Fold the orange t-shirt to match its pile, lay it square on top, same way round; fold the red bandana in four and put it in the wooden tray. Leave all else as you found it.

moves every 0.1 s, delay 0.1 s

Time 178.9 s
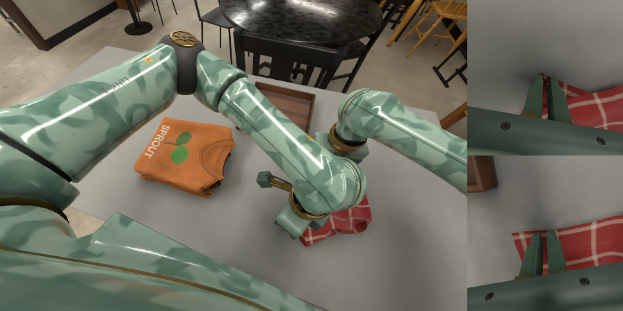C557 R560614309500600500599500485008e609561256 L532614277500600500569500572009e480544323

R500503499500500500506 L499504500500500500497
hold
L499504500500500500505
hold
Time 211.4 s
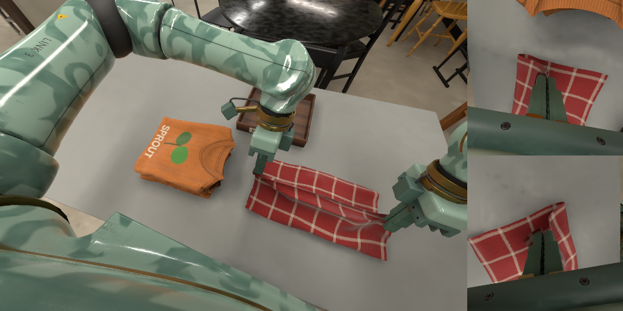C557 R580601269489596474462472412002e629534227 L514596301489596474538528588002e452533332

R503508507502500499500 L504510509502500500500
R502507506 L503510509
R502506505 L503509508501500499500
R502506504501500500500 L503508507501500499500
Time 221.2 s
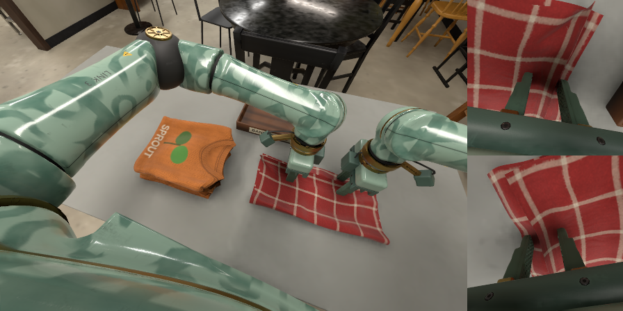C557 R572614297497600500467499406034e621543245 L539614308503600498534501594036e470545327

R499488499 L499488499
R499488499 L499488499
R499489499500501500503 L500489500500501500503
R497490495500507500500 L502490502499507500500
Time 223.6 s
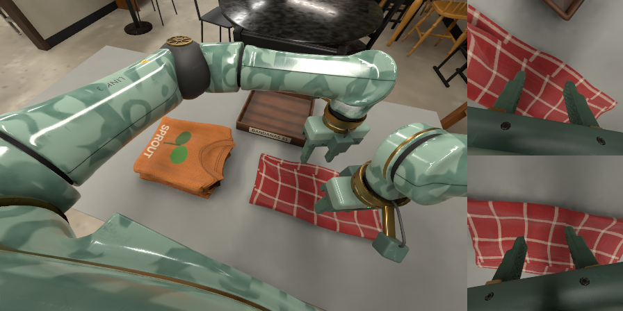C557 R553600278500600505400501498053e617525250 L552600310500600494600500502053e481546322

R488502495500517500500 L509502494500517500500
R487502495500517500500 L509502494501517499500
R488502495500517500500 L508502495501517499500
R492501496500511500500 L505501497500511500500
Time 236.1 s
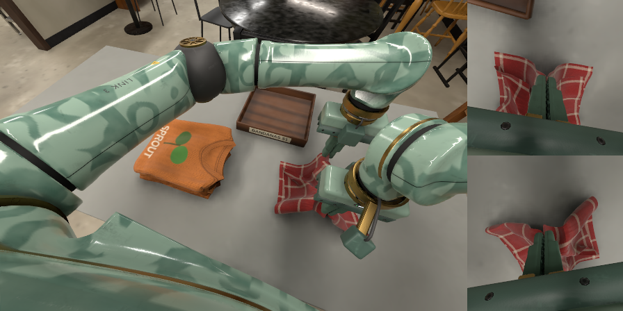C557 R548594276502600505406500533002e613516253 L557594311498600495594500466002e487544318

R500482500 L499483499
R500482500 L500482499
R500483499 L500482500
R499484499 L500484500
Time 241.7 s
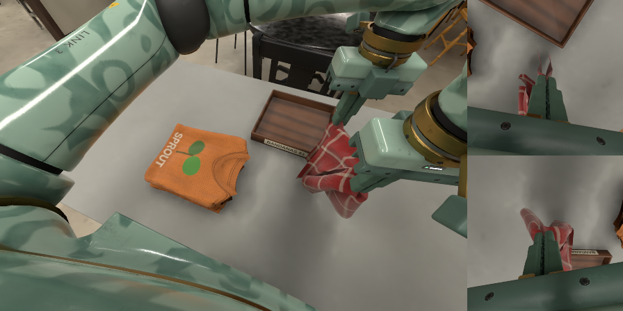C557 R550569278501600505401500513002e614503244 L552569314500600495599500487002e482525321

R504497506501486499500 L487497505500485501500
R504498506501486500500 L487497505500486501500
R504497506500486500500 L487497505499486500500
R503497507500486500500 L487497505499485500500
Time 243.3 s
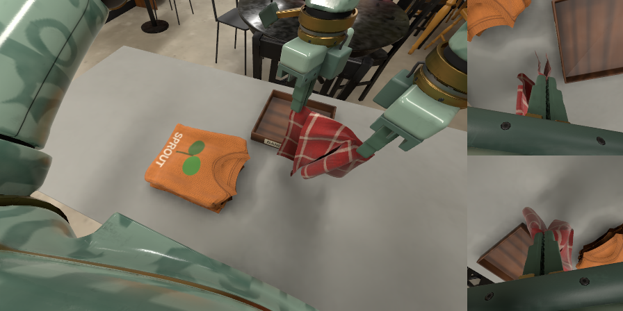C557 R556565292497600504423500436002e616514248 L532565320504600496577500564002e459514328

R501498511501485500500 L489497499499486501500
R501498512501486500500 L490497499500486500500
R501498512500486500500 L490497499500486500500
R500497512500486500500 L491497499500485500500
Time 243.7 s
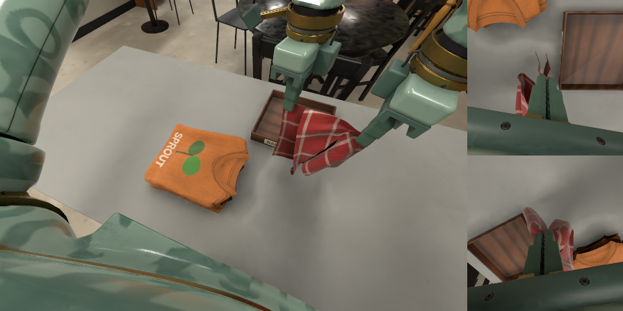C557 R557564298496600503440500420002e615517250 L527564319504600497560500580002e454511327

R499497513501485500500e495508509 L491498498500485500500
R500498512501486500500e495509509 L491497498500487500500
R500498507500491500500e497507506 L494498499500492500500
R500499502e498502503
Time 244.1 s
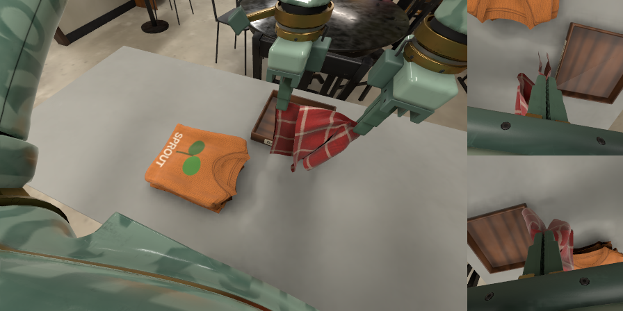C557 R557564303495600502458500409002e613520254 L523563319505600497543500590002e450508327

hold
hold
L500499499
hold
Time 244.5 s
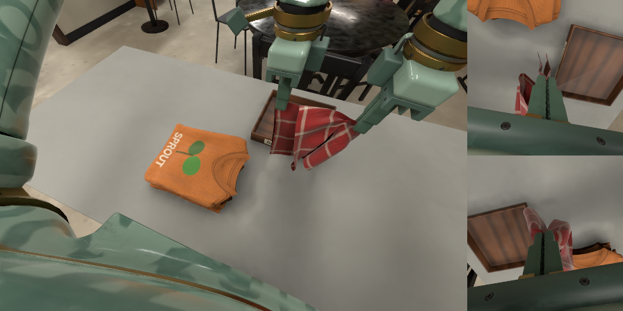C557 R557563303495600502459500409002e613520255 L523563319505600497542500591002e449507327

hold
hold
hold
hold
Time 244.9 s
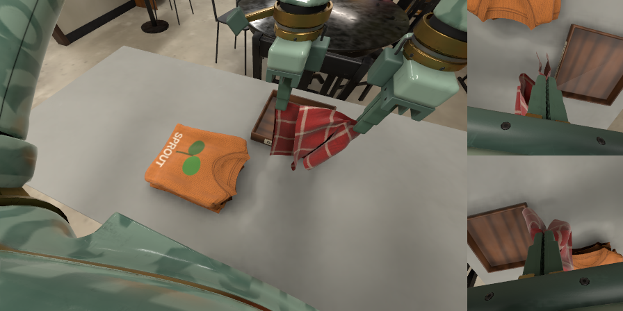C557 R557563303495600502459500409002e613520255 L523563319505600497542500591002e449507327

hold
hold
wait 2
R499501500 L499500500
R498506499 L498504499
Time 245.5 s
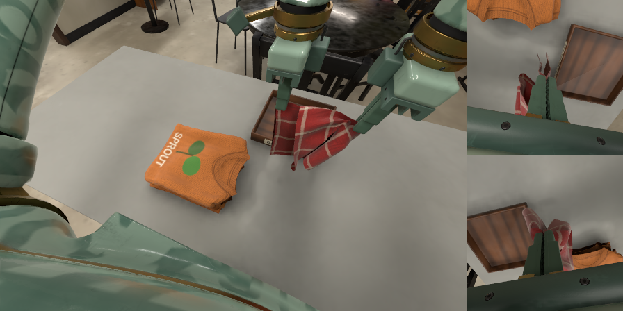C557 R557563303495600502459500409002e613520255 L523563319505600497542500591002e449507327

R496513499 L496509498
R495516498 L495512498
R494516498 L495512498
R494516498 L496512498
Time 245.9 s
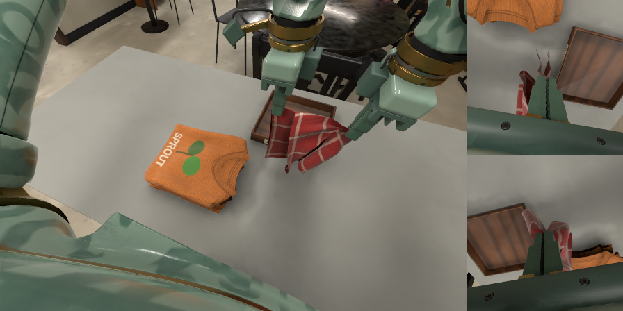C557 R556568303495600502459500409002e613523256 L522567318505600498542500591002e448509327

R495517499 L496512498
R495517499 L495512498
R495515499 L495511500
R497510504 L498507505
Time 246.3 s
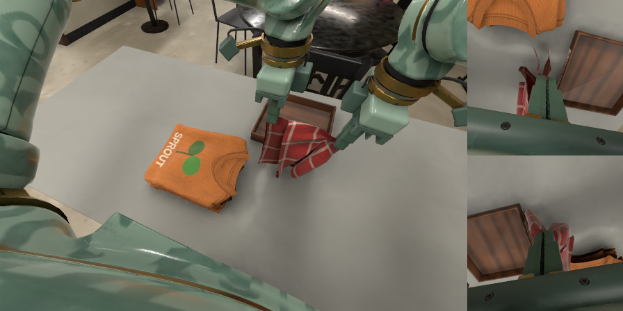C557 R554575303495600502459500409002e612528257 L520572318505600498542500591002e447512329

R500504511 L501504511
R503501514 L503502514
R503501515 L503501515
R503501514 L503501514
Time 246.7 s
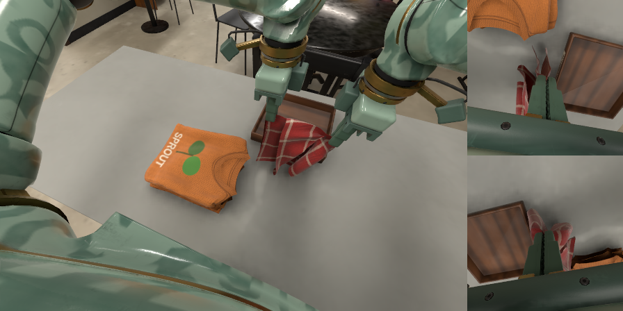C557 R553578306495600502459500409002e611530259 L520574322505600497542501591002e447515329

R502501514 L502501514
R503502514 L502501515
R503502515 L503501515
R504502514 L504502514501499500500
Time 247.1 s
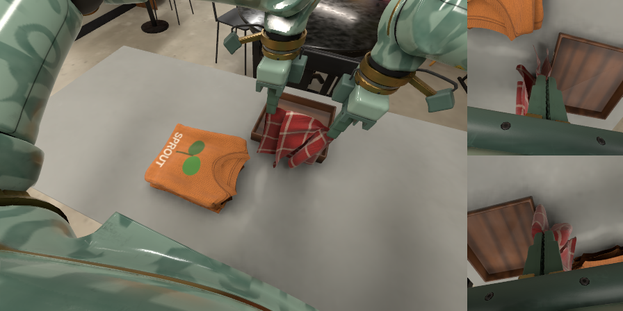C557 R555579313495600502459500409002e609531261 L522575329505600497542501591002e447516330

R504502513 L504503514
R504503513 L505503514
R504503514 L505503514
R505503514 L505503514
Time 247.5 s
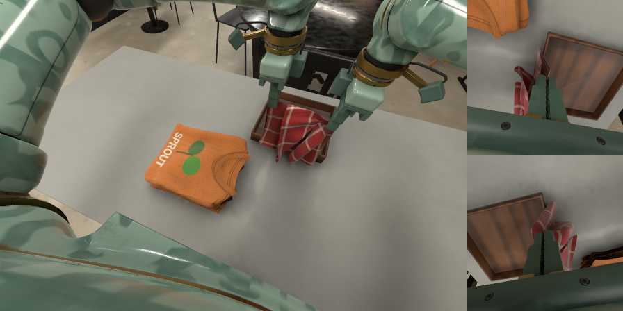C557 R557580320495600502459500409002e606533264 L524577335505600498541500591002e450518330

R505503513 L505503515
R505503513 L505503514
R505503513 L505504514
R504504513 L506505514
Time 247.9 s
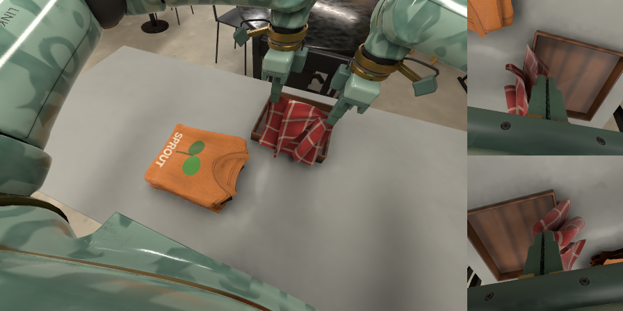C557 R559582325495600502459500409002e604534266 L526578341505600498541500591002e453521330

R504506512501500499500 L505506513
R505507511 L505508512501500499500
R505507511 L505508513502500499500
R505507511502500500500 L505508513
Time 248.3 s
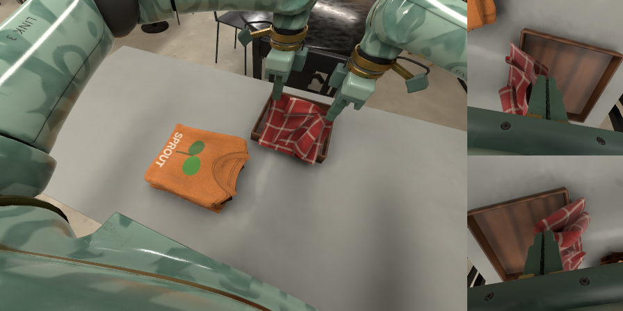C557 R561584331496600502459500409002e601536268 L528581347505600498541500591002e456524330

R505508511 L506508512
R505508511 L506508512501500499500
R505507512501500499500 L505508513502500499500
R504507512 L505507513
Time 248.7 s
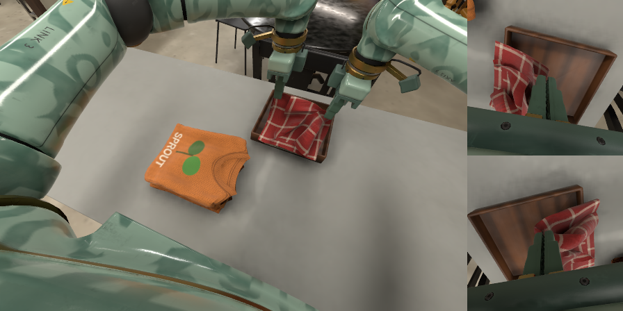C557 R563588336496600504459502409002e599539269 L531585353506600499541498591002e459527330

R504507511502500499500 L505507512
R504508509 L505508510501500500500
R504508508 L504509508502500499500
R503508507501500499500 L503509508
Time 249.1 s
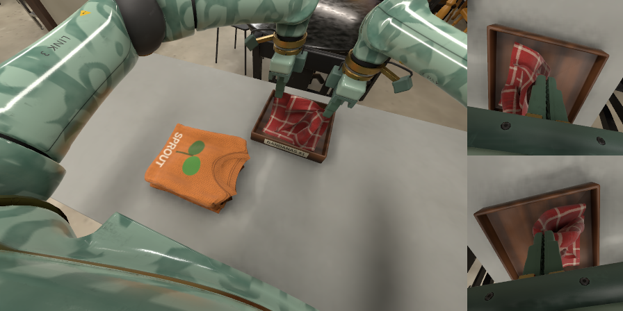C557 R565591340497600506459504409002e597541271 L533589357506600501542497591002e463530329

R502508507 L503509508502500499500
R503508507502500499500 L504509508
R504508507 L504509508
R503508507 L503509508501499500500
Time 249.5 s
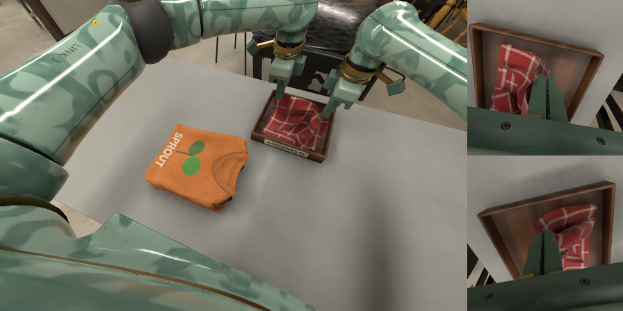C557 R567595344498600507459506409002e594543272 L535593361507600502542495591002e466533329

R503509507501500500500 L503509508502500499500
R503508507502500499500 L503509508502500499500
R503508507 L503509508
R503508508502500499500 L503509508502500500500
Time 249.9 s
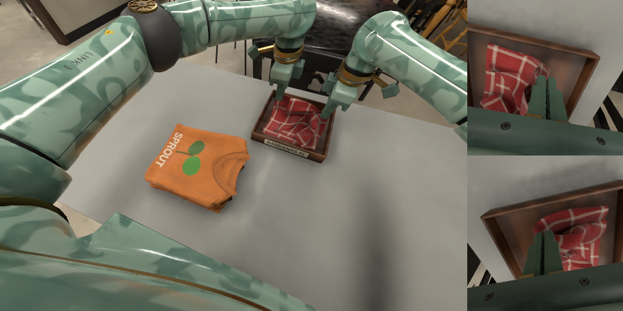C557 R568599347499600509459507409002e592546273 L536597365508600504541493591002e469536328

R502508507 L503508507
R502504504 L502505504
hold
hold
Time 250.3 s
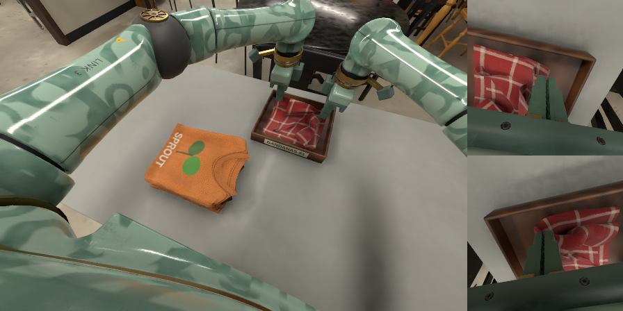C557 R569602349499600510459509409002e590547274 L537600367508600505542492591002e472539327

hold
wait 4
R499499500
hold
hold
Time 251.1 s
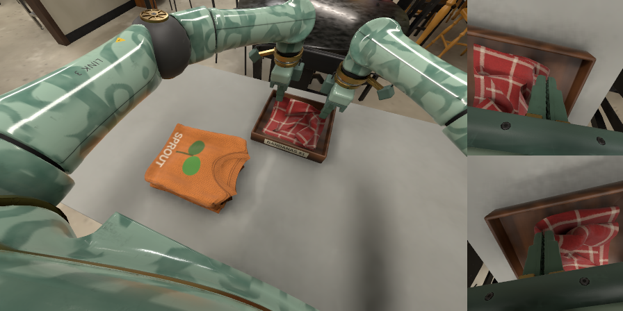C557 R569601349499599510459509409002e590547274 L537600367508600505542492591002e472539327

R500499499
hold
R500501501 L500502501501500499500
R501504503501500500500 L501505504
R502506504 L502507505
R502506505502500499500 L503507505501499499500
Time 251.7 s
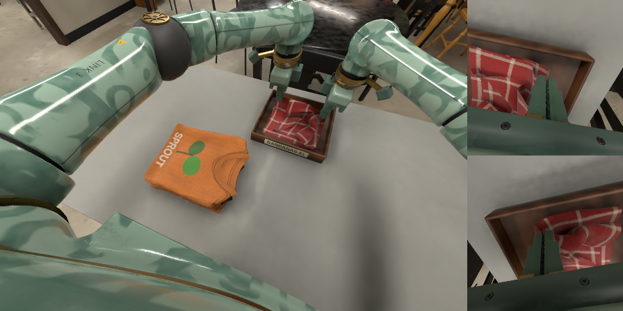C557 R570603350499599511459509409002e589547274 L538601368509599506542491590002e472540327

R502506505 L503507505502499499500
R502507505 L502508505
R502507505501500500500 L502508505502500500500
R502507505502500499500 L502507505
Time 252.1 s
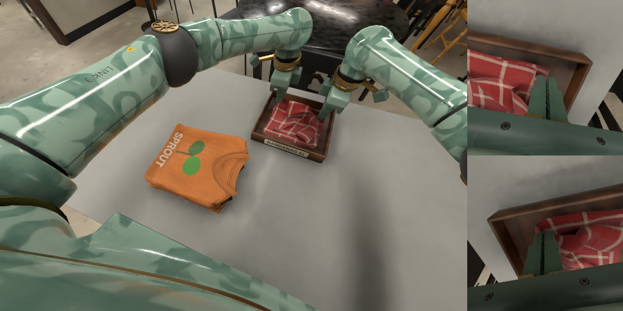C557 R571606353500599512459511410002e587549275 L539605371509599507541489591002e475542325

R502506503 L502507504
R501505502 L502506503501500499500
R501504502 L501506502
R500504502 L500505502
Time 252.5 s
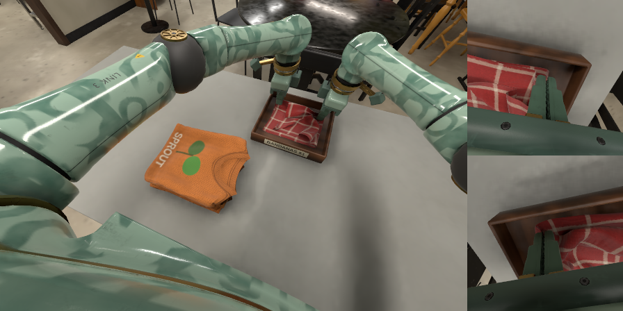C557 R571608354501599513459512410002e585550276 L540608372510599509541488590002e478544324

R500504501 L500505501
R501505501 L501506501
L501505501
R501503500
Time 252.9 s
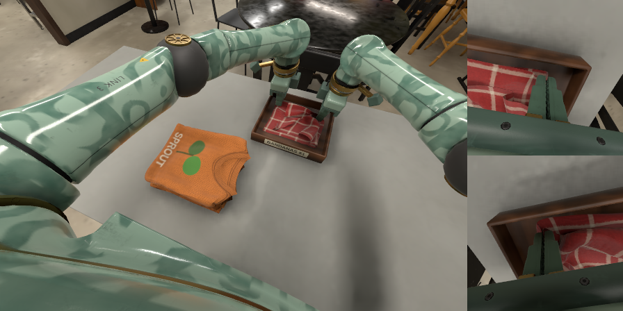C557 R571610355500599514459513410002e584551277 L540610373510599510541487590002e479545323

hold
hold
hold
hold
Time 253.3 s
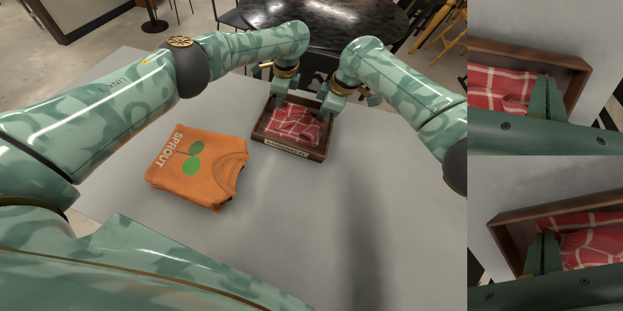C557 R571610355500599514459513410002e584551276 L540611373510599509541487590002e480546323

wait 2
R501500500500500500510 L500499500500500500510
R501500501500500500513 L500499501
R501499502 L501499501
R501498502500500500507 L501498501500500500506
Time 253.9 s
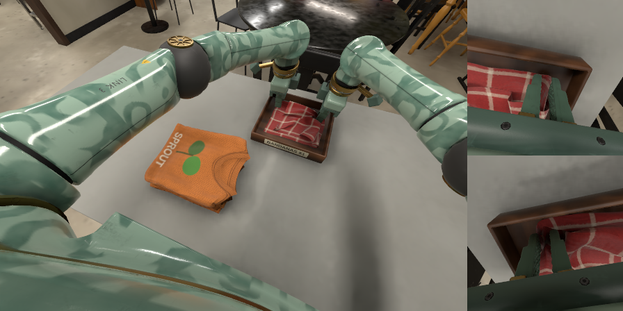C557 R572610355500599513459512410015e583551277 L540611374510599509541488590012e480546322

hold
R500497501 L500497501
R500494502 L500494501
R500490502501500499500 L500490500501500500500
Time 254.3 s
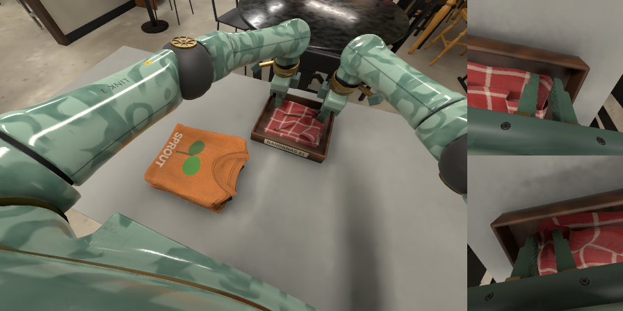C557 R572610356500599513459512410022e582551277 L540610374510599509541488590018e481546322

R501488502502500499500 L500488500502500499500
R501488502 L500488500
R501489502502500500500 L500488500501500499500
R501489500501500500503 L499488499501500500503
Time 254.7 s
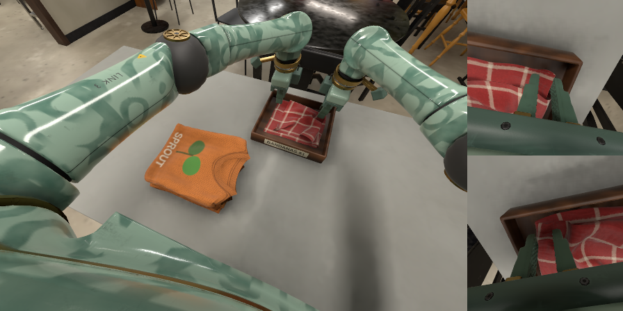C557 R573606357501599515459514410022e583549277 L540607374511599511541486590018e479544323

R503486492499500500500 L494486495499500501500e489489506
R505483484497500501500 L490484490497500501503e485487508
R507483480495500502500 L487483488495500502500e483488507
R507483479495500502503 L486483487495500502503e484489507
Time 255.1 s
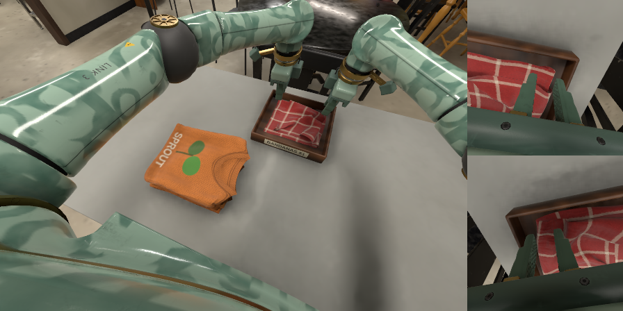C557 R573601355501599515459514410025e587546275 L539601373510599510541486590024e474539326

R507484478495500502500 L486484488494500503500
R507483478495500503500 L486483488494500502503
R507483478494500503500 L486483487495500502500
R506484480494500502500 L487484488495500502500
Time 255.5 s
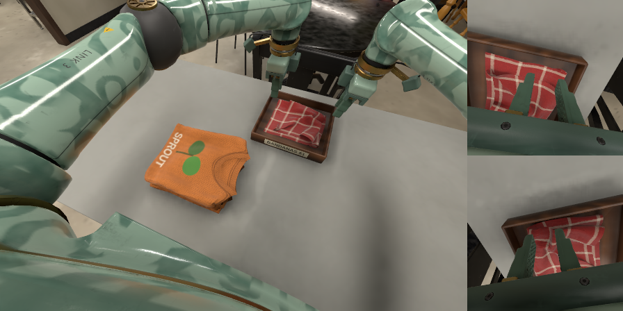C557 R576594347498600508458507409028e595544271 L533594368507600503541494591030e468535328

R503490487 L492490492
R502496495499500501503
R500499499
hold
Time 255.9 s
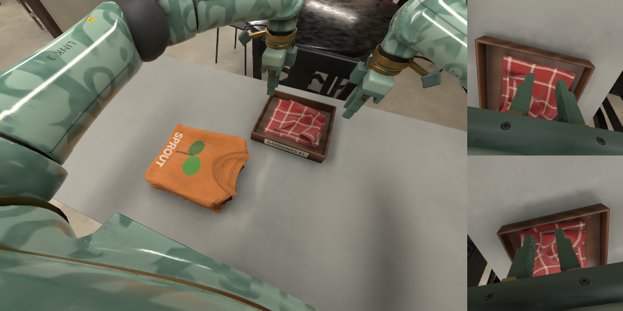C557 R578589340495600503458501409029e599542269 L529589365505600498541500591030e464533329

hold
hold
L501501495500493501500
L502502491500487501500
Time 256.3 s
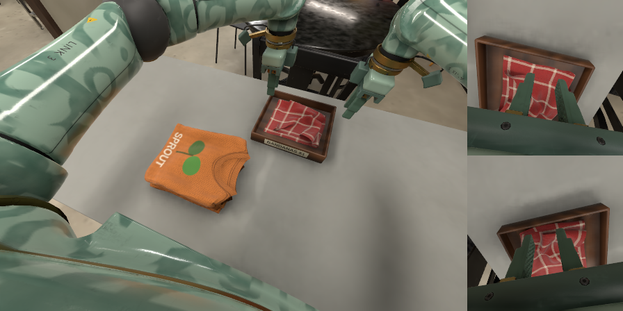C557 R578589340495600503458500409031e599542269 L529590365505600498541500591030e464533329

L503503489500484501500
L502503489499484501500
L502503489499484501500
L503503488500484501500
